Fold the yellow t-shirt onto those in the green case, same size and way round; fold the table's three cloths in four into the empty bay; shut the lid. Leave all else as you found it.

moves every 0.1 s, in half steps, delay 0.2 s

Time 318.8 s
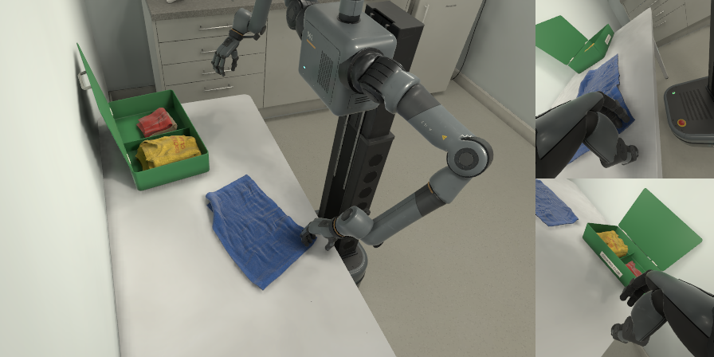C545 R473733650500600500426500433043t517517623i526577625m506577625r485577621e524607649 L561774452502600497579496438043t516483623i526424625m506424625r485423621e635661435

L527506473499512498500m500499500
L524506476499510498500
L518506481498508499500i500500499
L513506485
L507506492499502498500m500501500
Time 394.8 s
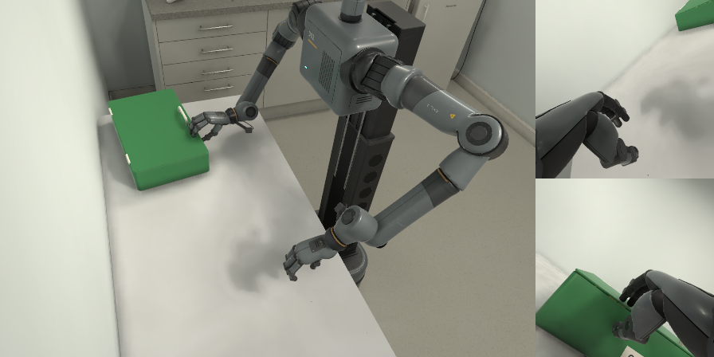C545 R451757564433566468440425471038t516521623i526574625m506576625r485574621e531689646 L541745410494600499597506522046t516484623i526422625m506422624r485422621e632642430

hold
Rm500482496
hold
Ri500496500m500481496
R498524501
R498520499m500480496
R500514500m500481495
R499508502
R501502502
R504498501
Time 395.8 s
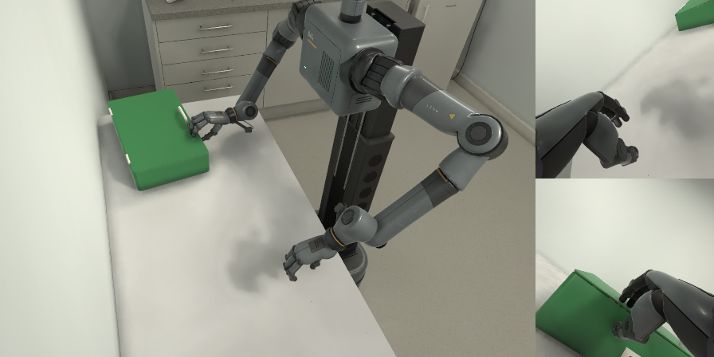C545 R450756563433567468440426471036t516521623i526572625m506573625r485574621e532689646 L540745410494600499597506522046t516484623i526422625m506422624r485422621e632642430

R504490501i500501500
R503486503t500499500i500503500m500491496
R503478503i500504500m500498498r500501500
R503474503i500502500m500509503r500500499
R508474502t500498500i500502500m500515504r500502500
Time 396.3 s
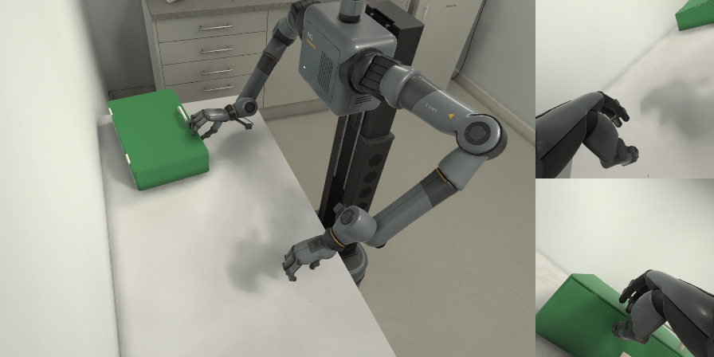C545 R451753564435569468438428469028t516520623i526571625m506558621r485574621e532686648 L540745410494600499597506522046t516484623i526422625m506422624r485422621e632642430

R510476503t500499500i500501500r500501500
R507482504t500498500i500502500m500509501r500502500
R503490503
hold
R500498500
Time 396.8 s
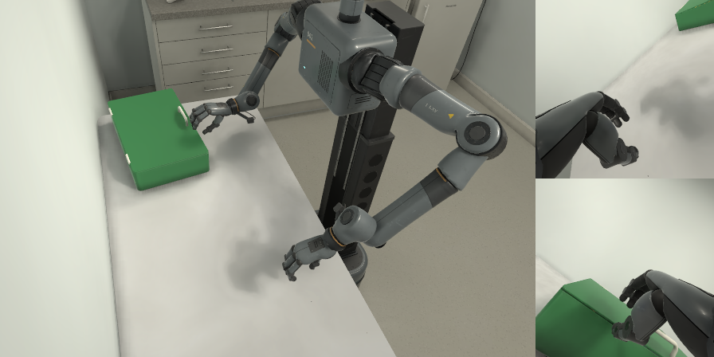C545 R452747564436570469437428470039t516519623i526575625m506573624r485575621e534682651 L540745410494600499597506522046t516484623i526422625m506422624r485422621e632642430

hold
hold
R501498502t501499500i500501500m500501500r500501500
R505494506t501498500i500502500m500502500r500502500
R505490510501500498500t500497500i500503500m500503500r500503500
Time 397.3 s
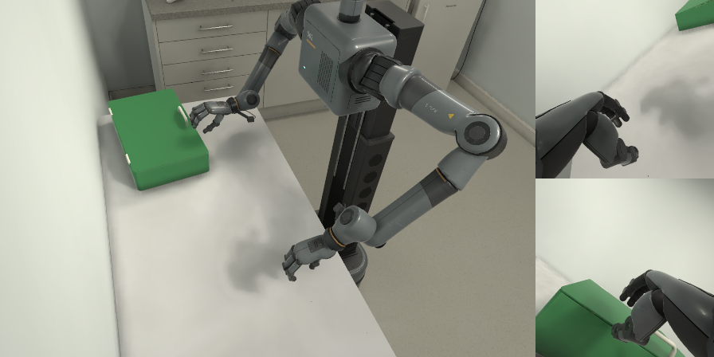C545 R452746565435570469437428470042t516518623i526576625m506576624r485576621e534682651 L540745410494600499597506522046t516484623i526422625m506422624r485422621e632642430

R507488512501502496500
R507484517501502496500t500496500i500504500m500504500r500503500
R510482522503502497500t500498500i500502500m500502500
R509482526503502497500t500495500i500504500m500504500r500504500
R508482528501502496500t500498500i500502500m500502500r500502500
